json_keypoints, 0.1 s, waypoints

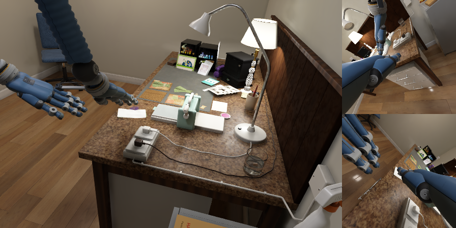R 654 -400 848, -5 -23 -97, 100 6 -6, 45, tips 92 165 118, 47 229 154, 8 244 162, -31 231 155. L 615 -83 829, 18 6 -98, -40 92 -2, 45, tips 92 -165 118, 47 -229 155, 8 -245 162, -30 -231 155. Camera -140 -806 1428, 85 17 -51, 24 -97 8
{"right": {"points": [659.5, -371.9, 964.2, 620.9, -401.5, 849.7, 686.2, -397.7, 845.5], "thumb": [91.7, 165.4, 118.5], "index": [46.5, 229.2, 154.4], "middle": [8.0, 244.3, 162.3], "ring": [-30.7, 231.4, 155.4]}, "left": {"points": [592.9, -90.5, 946.7, 601.9, -53.2, 828.4, 628.1, -113.0, 829.5], "thumb": [91.7, -165.5, 118.4], "index": [46.8, -228.5, 154.8], "middle": [7.5, -244.9, 162.4], "ring": [-30.3, -231.3, 154.9]}}

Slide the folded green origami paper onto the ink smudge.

{"right": {"points": [688.4, -367.6, 935.8, 651.7, -398.7, 821.3, 715.6, -392.7, 817.2], "thumb": [92.3, 164.9, 119.4], "index": [46.4, 228.3, 154.3], "middle": [7.9, 244.3, 162.2], "ring": [-30.7, 231.5, 155.2]}, "left": {"points": [594.8, -90.2, 945.2, 603.5, -53.1, 826.9, 629.5, -112.4, 828.0], "thumb": [91.9, -165.2, 119.2], "index": [46.9, -228.7, 154.7], "middle": [7.6, -244.8, 162.4]}}
